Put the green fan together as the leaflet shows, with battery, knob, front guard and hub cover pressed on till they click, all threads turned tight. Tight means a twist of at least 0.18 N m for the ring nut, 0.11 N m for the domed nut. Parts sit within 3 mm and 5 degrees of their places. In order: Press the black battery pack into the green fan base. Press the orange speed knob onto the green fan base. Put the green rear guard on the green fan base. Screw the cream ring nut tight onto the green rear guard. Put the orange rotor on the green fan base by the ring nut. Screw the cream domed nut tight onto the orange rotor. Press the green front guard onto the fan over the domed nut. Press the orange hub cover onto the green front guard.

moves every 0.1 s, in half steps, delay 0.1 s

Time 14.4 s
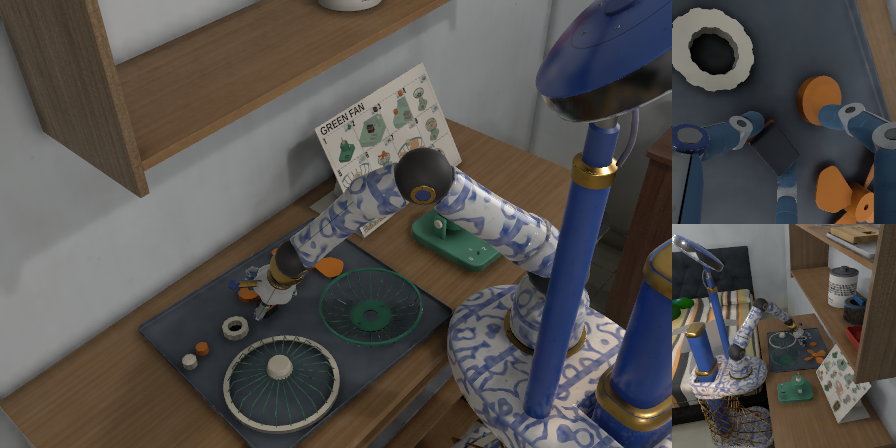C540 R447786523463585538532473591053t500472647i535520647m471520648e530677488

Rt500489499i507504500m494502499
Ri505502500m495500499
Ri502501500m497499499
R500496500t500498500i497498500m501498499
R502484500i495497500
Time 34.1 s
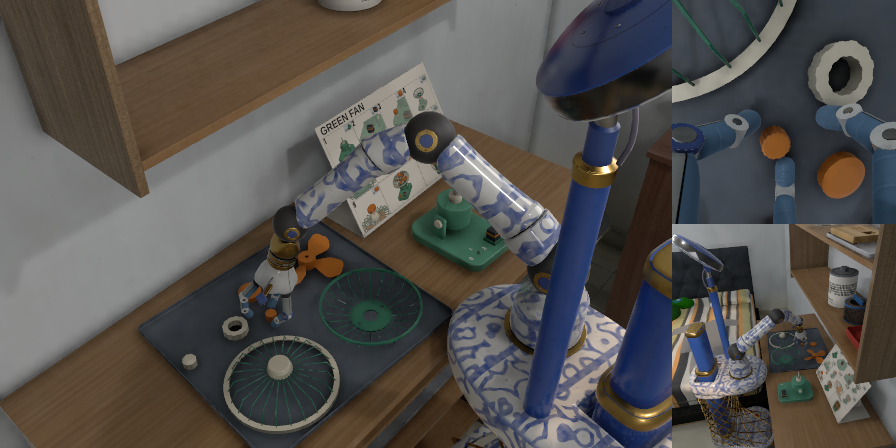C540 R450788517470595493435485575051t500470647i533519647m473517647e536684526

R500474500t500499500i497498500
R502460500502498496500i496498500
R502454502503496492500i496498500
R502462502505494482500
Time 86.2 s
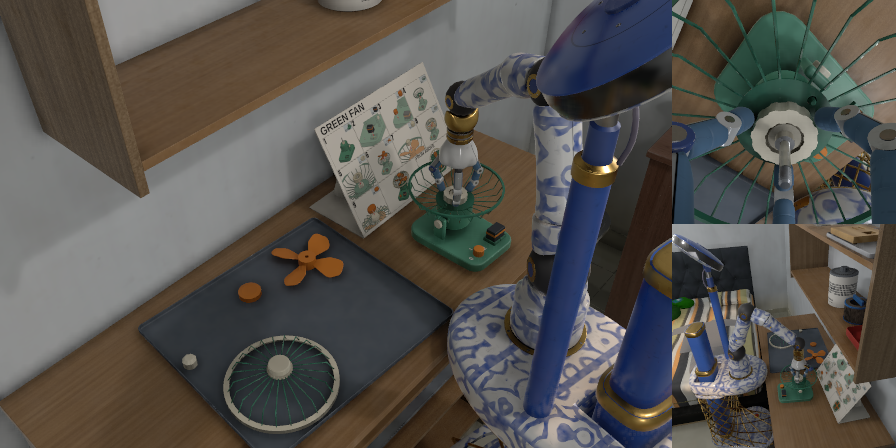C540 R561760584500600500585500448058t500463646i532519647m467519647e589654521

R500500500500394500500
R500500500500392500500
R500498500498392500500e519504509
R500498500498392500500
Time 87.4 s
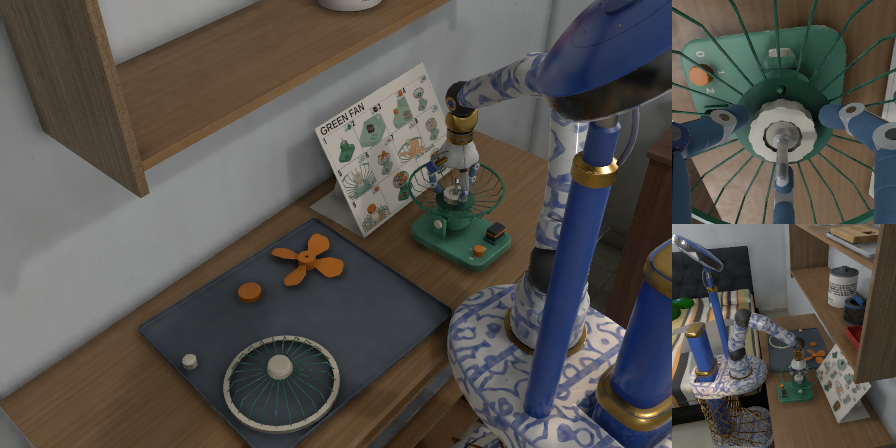C540 R561760584500600500472500596065t500460646i535520647m465520647e599657525

R500500500498392502500
R500500500500392500500
R500500498500392500500e531514516
R500500498500392500500
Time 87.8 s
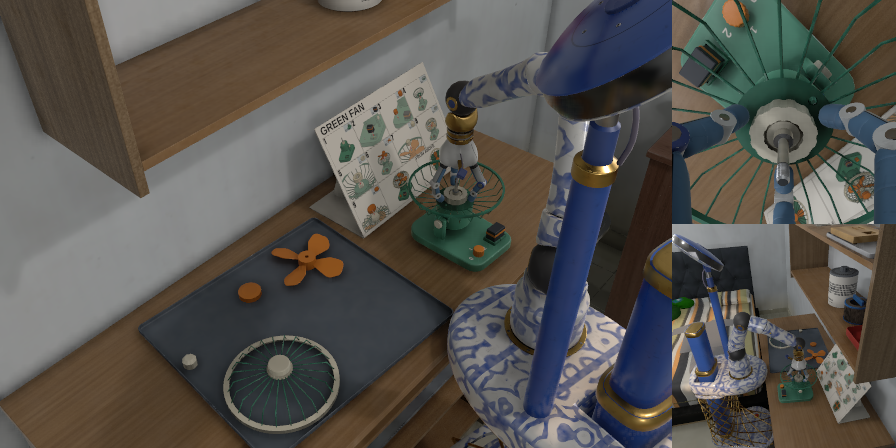C540 R561760584500600500411500546065t500460646i535520647m465520647e605658528

R500500502498392502500
R500500500498392502500e538522523
R500500500500392502500
R500500498500392500500
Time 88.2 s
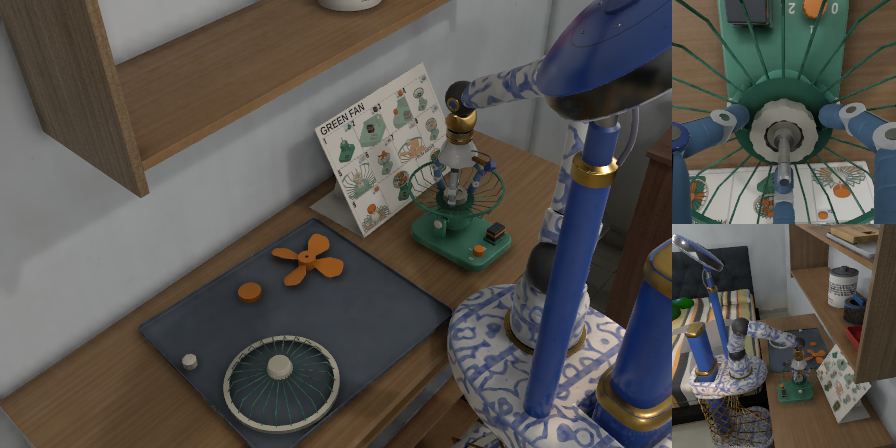C540 R561760584500600500406500467065t500460646i535520647m465520647e612663532

R498500498500390500500e536532525
R500500500500394500500
R502500500500410500500
R500500500498430500500
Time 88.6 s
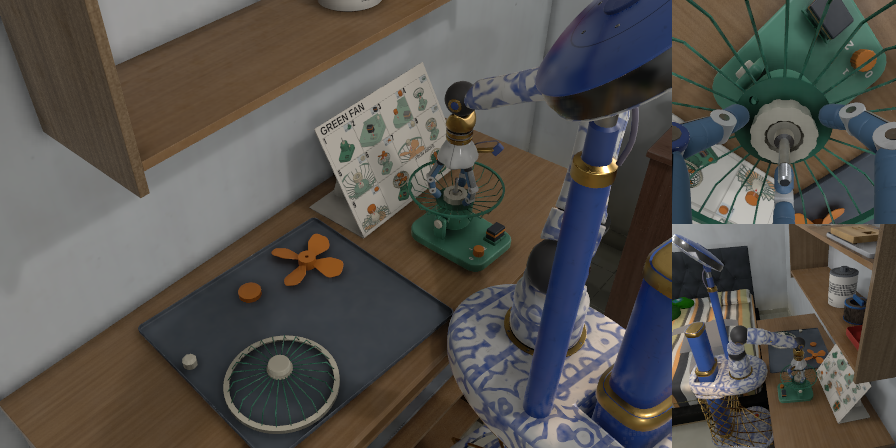C540 R561760584500600500459500409065t500460646i535520647m465520647e620669537

R498500500498462500500
R500500500500488500500
hold
hold
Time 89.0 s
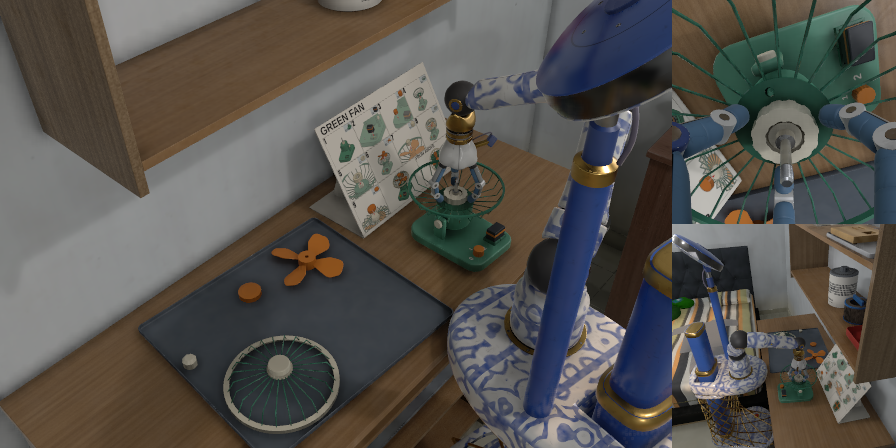C540 R561760584500600500491500400065t500460646i535520647m465520647e623672539

Rt500502501i498498500m503498500
Rt500508501i493496500m508496500
Rt500502500i497498499m504498499
Rt500510497i486492496m514492496
Rt500504500i497498500m503498500
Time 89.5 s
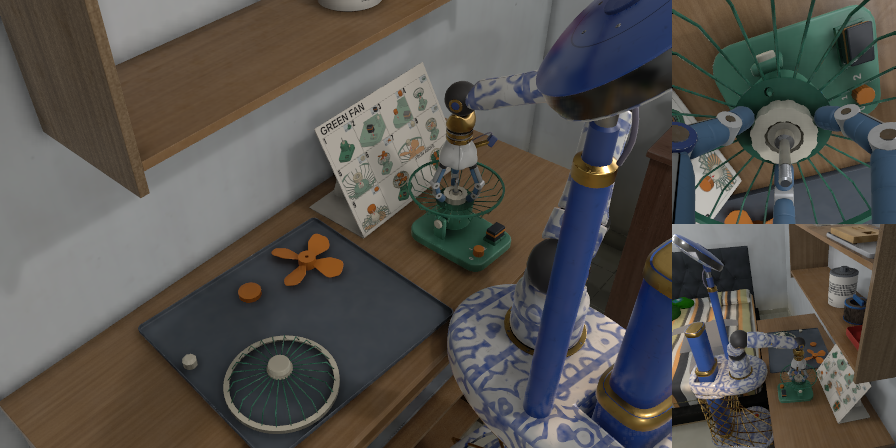C540 R561760584500600500490500400054t500465647i531518647m470518647e623672539

Ri501501500m499500500
Rt500507498i491495497m509494497
Rt500516494i478488491m522487491
R500500500500504500500t500523490i470483485m530482484
R500500500500526500500m529483485
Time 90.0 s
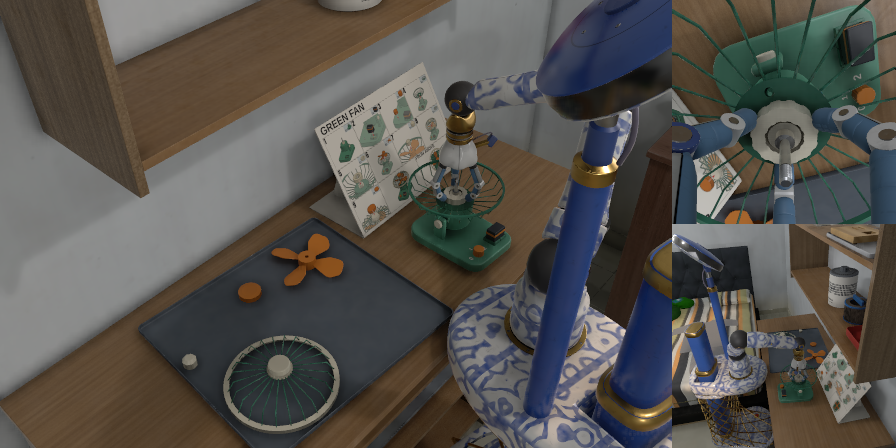C540 R561760584500600500490500400050t500467646i529517646m472516646e623672539

R500498500500554500500
R500498500500580500500e479478484
R500498500502596500500i472484486m529484485
R500498500502604498500
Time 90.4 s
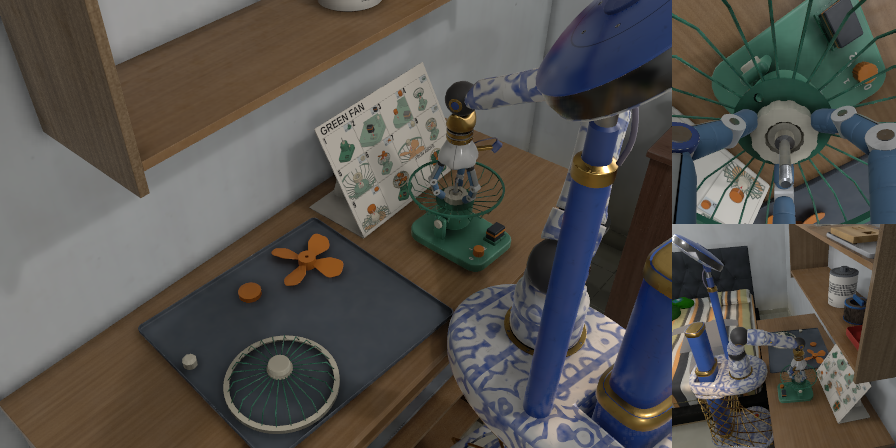C540 R561760584500600500455500411048t500468646i528516646m472516646e620668537

R500498500500606498500
R500498500500606500500e468478480
R500498500502608500500
R500498500502606498500
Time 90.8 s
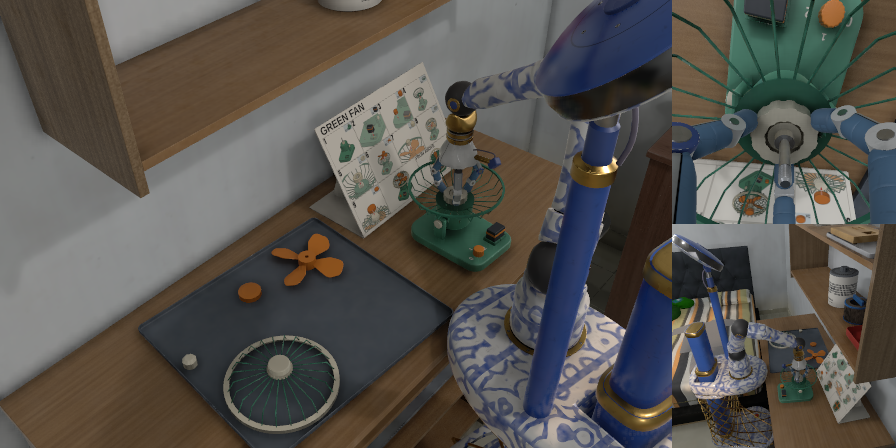C540 R561760584500600500405500468048t500468646i529516646m473516646e612663532

R498498500500606498500
R500498500500606500500
R500498500502606500500e475488486
R498498500500606498500
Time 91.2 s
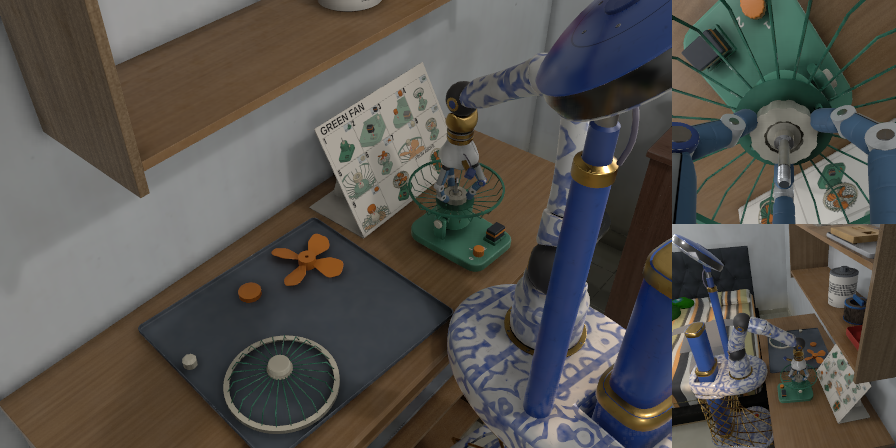C540 R561761584499600500411500546048t500468646i529516646m473516646e605658528

R498498500500606498500
R498498500500606498500
R500498500500606498500
R500498502500606498500
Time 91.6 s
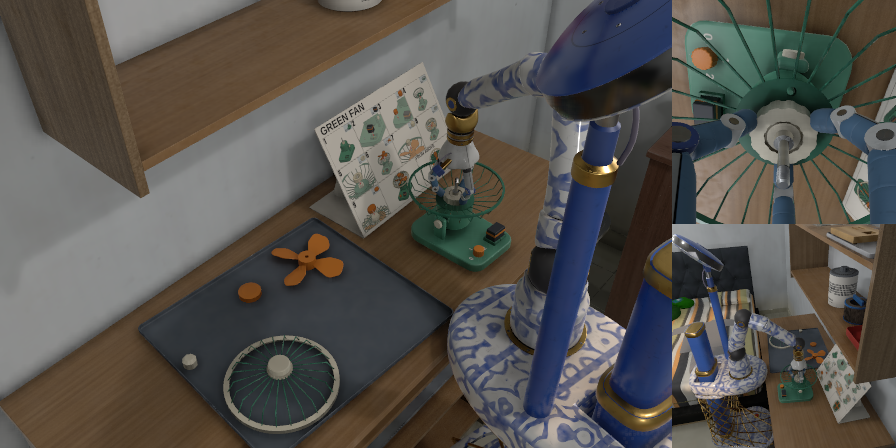C540 R561761584500600500471500596048t500468646i528516645m472516646e599656525

R498498502502606498500e485496491
R498498500502606500500
R498498500500606500500
R498498502500606498500
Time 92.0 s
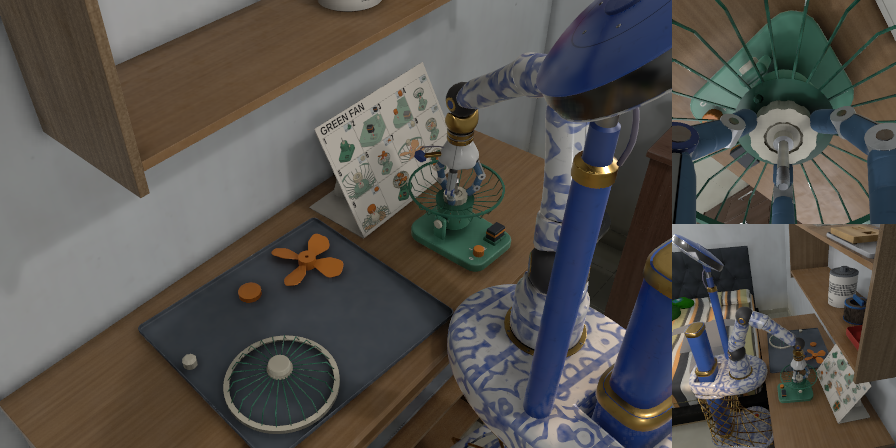C540 R561761584500600501548500588048t500468646i528516645m472515646e595655523

R498498502500606498500
R498498502500606500500
R500498502500604500500i471486486m529485485
R500498502500588500500
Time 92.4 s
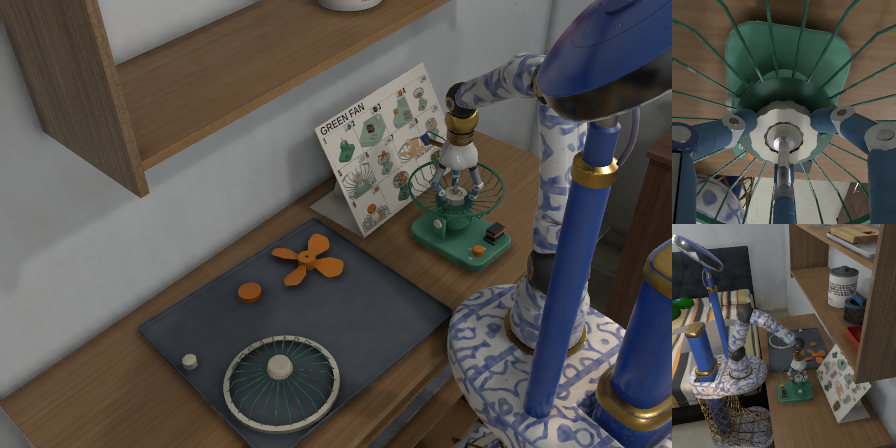C540 R561761584500600500596500527048t500468646i528516645m472516646e591655522

R500498502500568500500
R500498502500540500500i469489486m526481485
R500498502500516500500i466491486m523479486
Ri464493486m521478487
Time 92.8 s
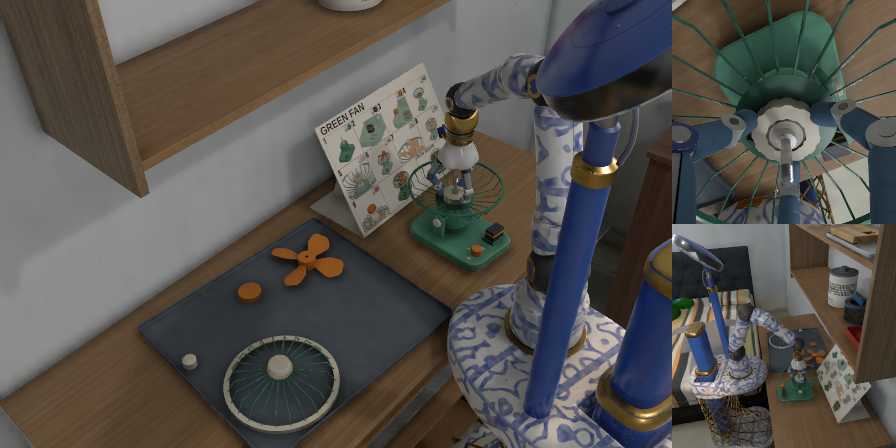C540 R561761584500600500598500478049t500468646i533512646m478520645e589654521

hold
Ri464493486m520477487
hold
R502496500i464494485m521477486
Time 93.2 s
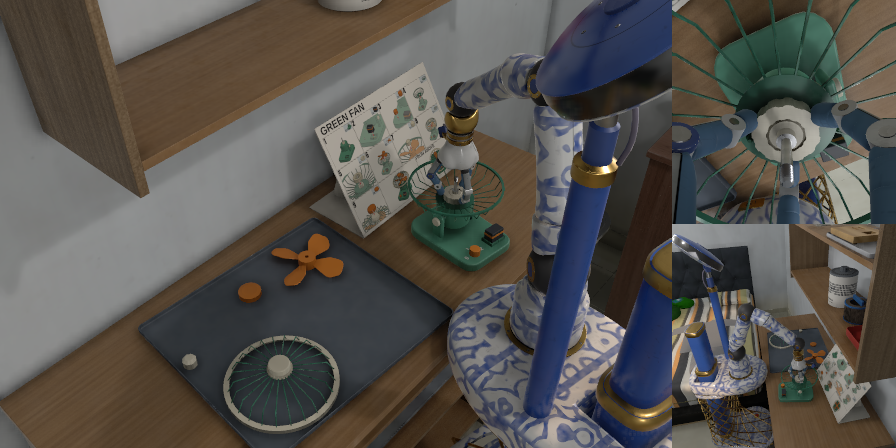C540 R561761584500600501597500478049t500468646i532513646m477519646e589654521

hold
hold
Rm521477486
Ri464494485
